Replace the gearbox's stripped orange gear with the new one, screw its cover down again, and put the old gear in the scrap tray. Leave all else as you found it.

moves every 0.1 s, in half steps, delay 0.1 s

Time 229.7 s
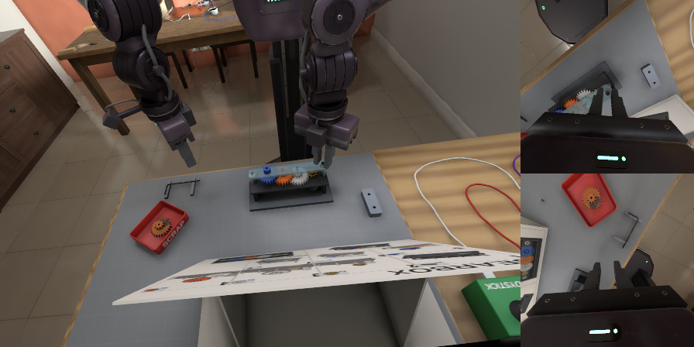C548 R450594350500600500447500585024e404496401 L524604347500600501590501457014e590505366

L502498502500392500500e498512498
L502498502500392500500e494502499
L502500502500392500500
L501500504500392500500e494502499
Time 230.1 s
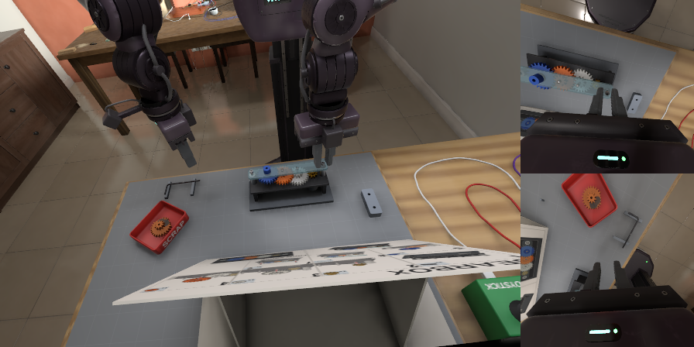C548 R450594350500600500447500585024e404496401 L524604347500600500593500537014e590507366

L502500502500390500500
L502498500500392500500e496500499
L503500503500392500500e496500499
L502498502500392498500e494500499
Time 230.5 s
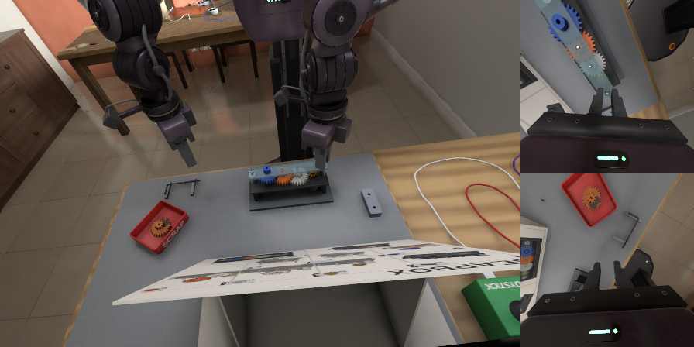C548 R450594350500600500447500585024e404496401 L524604347500600500536500593014e590507366

L502498502502392500500e494502499
L502498500500392500500e496498499
L503500503500392500500e498500500
L502500502500392500500e496504499
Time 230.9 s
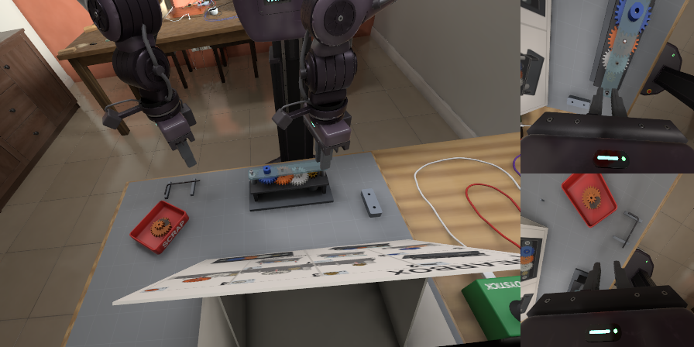C548 R450594350500600500447500585024e404496401 L524604347500600500456500590014e590507366

L502498502500392500500e498500500
L502498502500392500500e500506498
L502498502500416500500
L502500502500460500500
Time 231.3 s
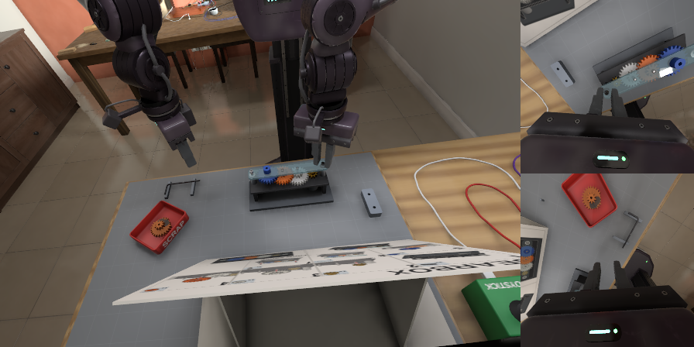C548 R450594350500600500447500585024e404496401 L524604347500600500407500536014e590508365

L502500500500490500500
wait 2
L503498503500500500486
hold
L502498502
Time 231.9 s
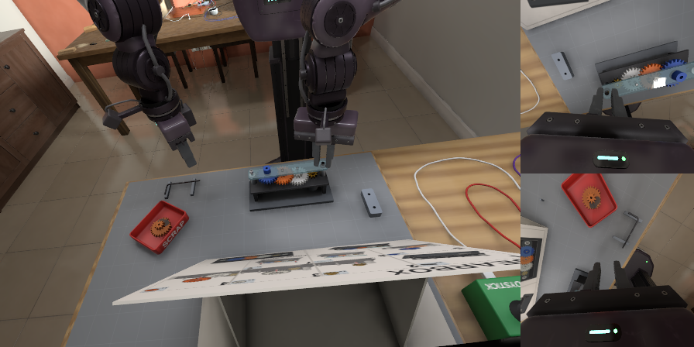C548 R450594350500600500447500585024e404496401 L524604347500600501405500531014e590509365

hold
hold
hold
L500498502500526502500
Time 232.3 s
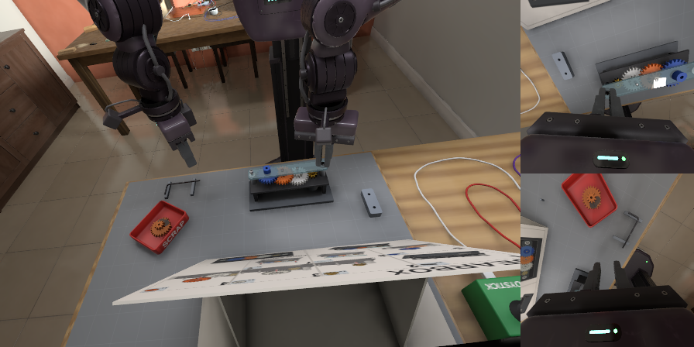C548 R450594350500600500447500585024e404496401 L524604347500600500405500531007e590508365

L500498502500568502500e493482503
L500498502500598502500
L500498502500608500500
L500498502500608500500e485472503
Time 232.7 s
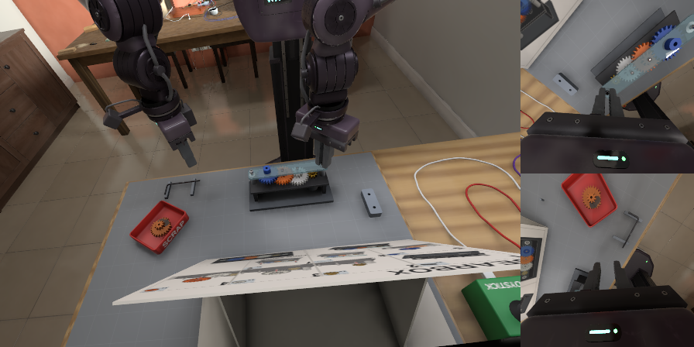C548 R450594350500600500447500585024e404496401 L524604347500600501443500582007e589504366

L500498502500608502500
L499498504500608502500
L499498504500608502500e482472506
L499498504500608502500
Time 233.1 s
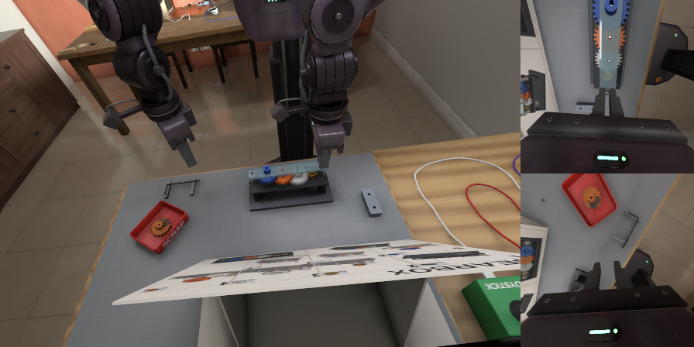C548 R450594350500600500447500585024e404496401 L524604347500600501521499598007e586498367

L499498504500610502500
L499498504500610500500e480470508
L499498504500608502500
L499498504500608502500
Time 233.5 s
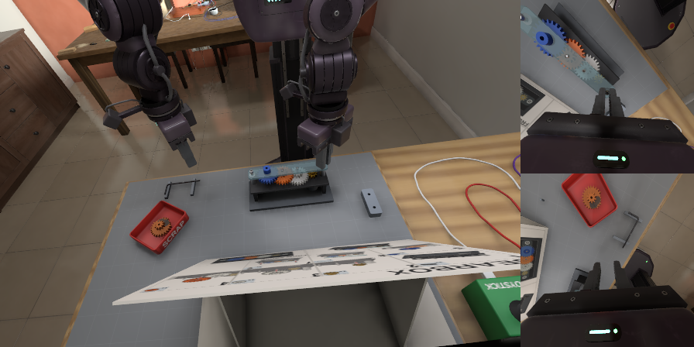C548 R450594350500600500447500585024e404496401 L524604347500600501586500551007e582492369

L501498504500610502500e491492502
L501498504500608500500e498504498
L501498504500608500500e498504498
L502498502500610502500e500504498
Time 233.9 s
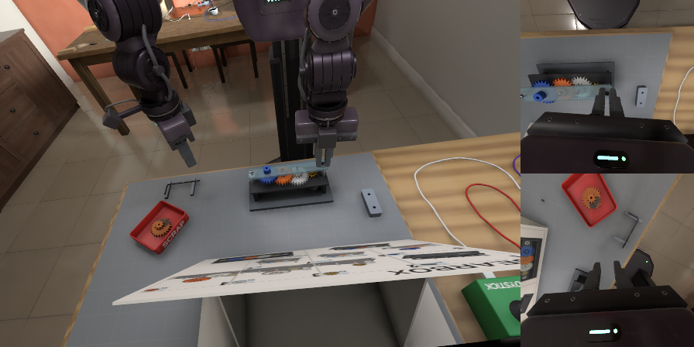C548 R450594350500600500447500585024e404496401 L524604347501600501596500472007e581490370

L500498500500610502500e500504498
L500498502500608502500e498502500
L500498502500608502500e496498501
L501498504500610500500e494498501
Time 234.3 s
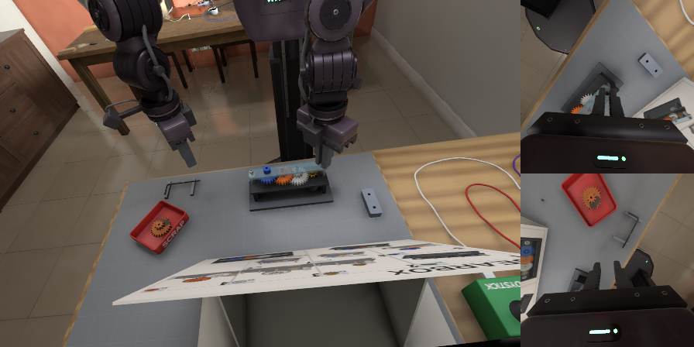C548 R450594350500600500447500585024e404496401 L524604347500600500545500411008e581490370

L501498504500610500500e498504498
L501498504500610500500e498504498
L503498503502610500500e498504498
L503498503502608500500e498502500
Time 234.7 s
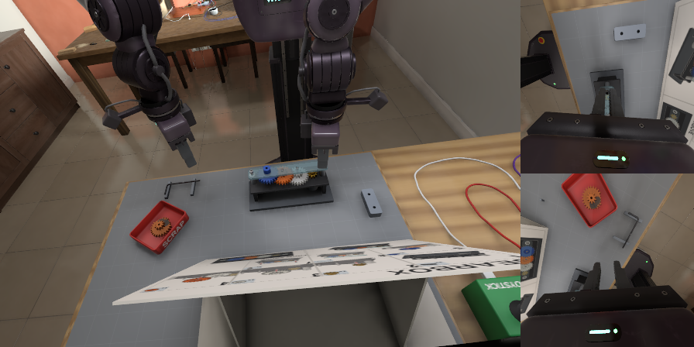C548 R450594350500600500447500585024e404496401 L524604347500600500464500407007e581490370

L503498503500608500500e498500500
L503500503500610502500
L502500502500610500500
L502498500500584500500
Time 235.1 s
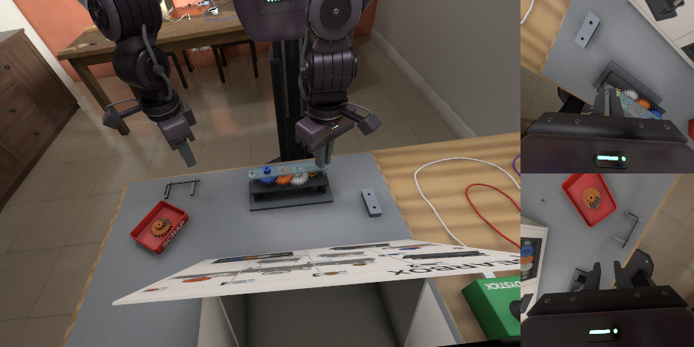C548 R450594350500600500447500585024e404496401 L524604347500600500407500463007e579487371

L502498500500540500500
L502498500
hold
hold
hold
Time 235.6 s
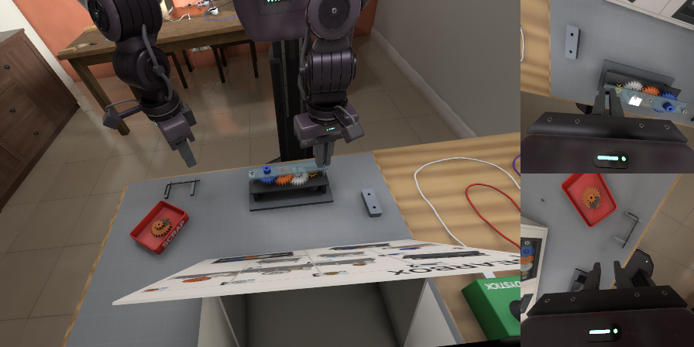C548 R450594350500600500447500585024e404496401 L524604347500600501402500480007e578486371

R502498502500500500490 L502498500498500500523
hold
hold
hold
hold
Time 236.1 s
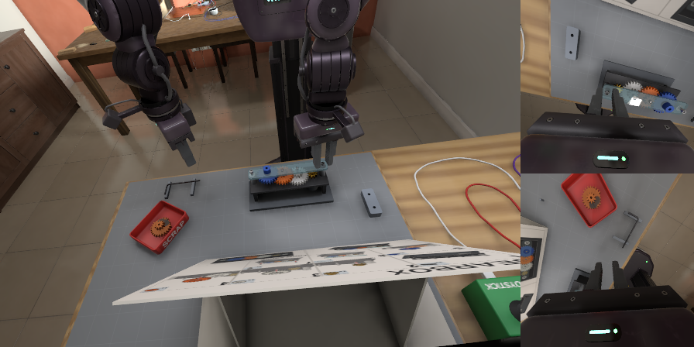C548 R450594350500600500447500585014e404496401 L524604347500600500402500480030e577486371

hold
L503496505
L505482505
L511466504500496502500
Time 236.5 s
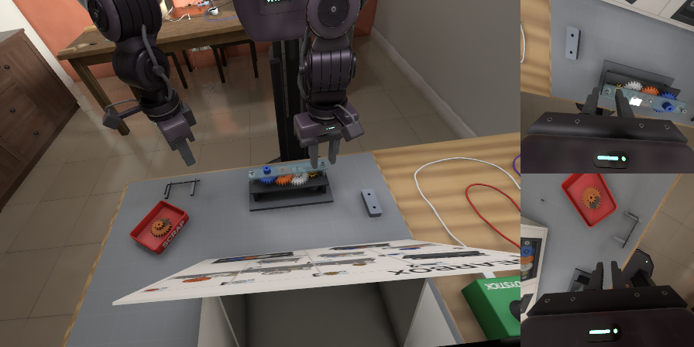C548 R450594350500600500447500585014e404496401 L524602347500600500402500480030e578485372

L533450509500490502500
R506498501 L557442518500484500500
R520500500498496500500 L573440522500478500500
R537502498498490500500 L579444523502476500500
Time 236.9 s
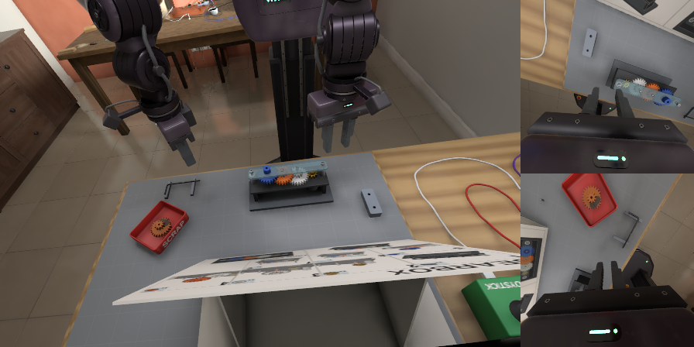C548 R452594350500600500446500584014e404496400 L535591350500600499405500469030e591478379

R559504494500480500500 L575450522502478500500
R578506490500472500500 L566456518500482500500
R588508488500466500500 L548468512500488498500
R592508489500462500500 L528480510
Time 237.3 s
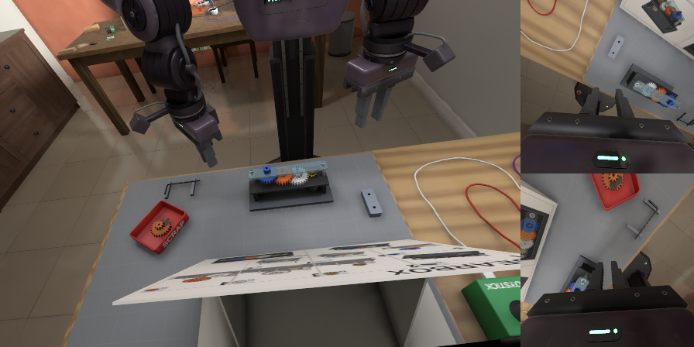C548 R467596348500600500431500572014e414495390 L548581353499600500410499456030e605474389

R584508489500466500500 L513492507500498500500
R569506492500474500500e561494462
R548504496498484500500
R529500498498492500500
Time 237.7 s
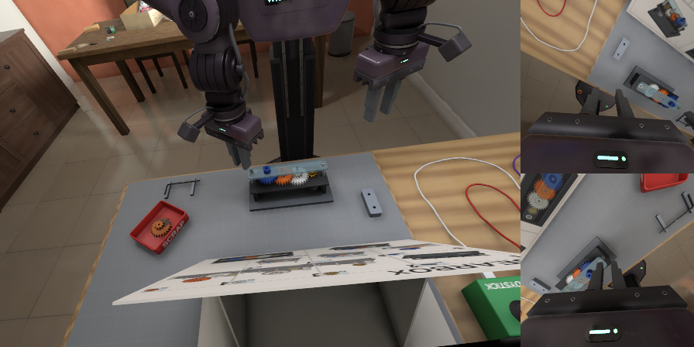C548 R482598345500600500417500556014e426494381 L550580354499600500411499455030e607474390

R514500501
hold
hold
hold
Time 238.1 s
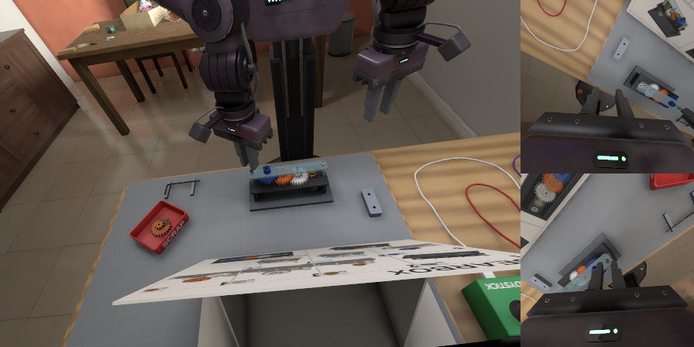C548 R484598345500600500417500555014e428494381 L550580354500600500411499455030e607474390

L500498502
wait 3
R498498502
R496498501
hold
hold
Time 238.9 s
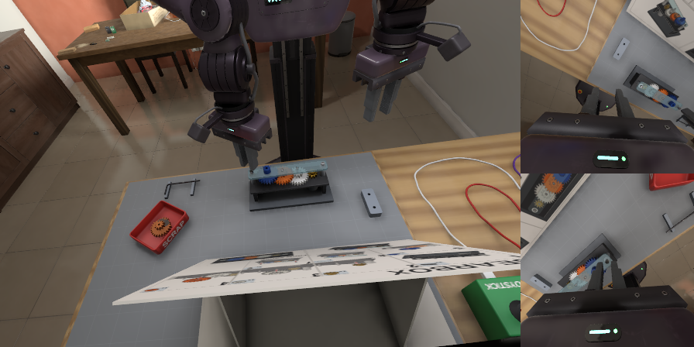C548 R484598345500600500417500555014e427494381 L550580354499600500411499455030e607474390

hold
R502512502
R502526502
R502528502
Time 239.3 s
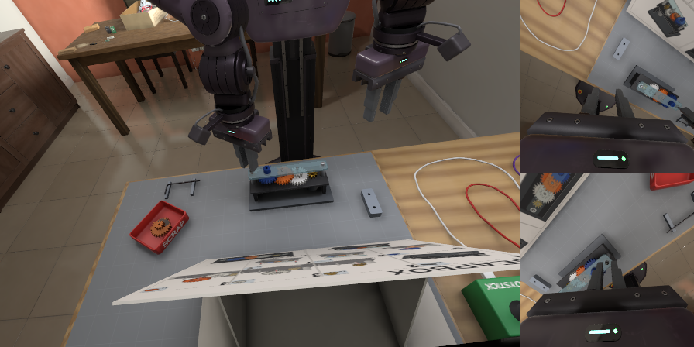C548 R484601345500600500417500555014e428495380 L550580354499600500411499455030e607474390

R502520502
R500510502
hold
hold
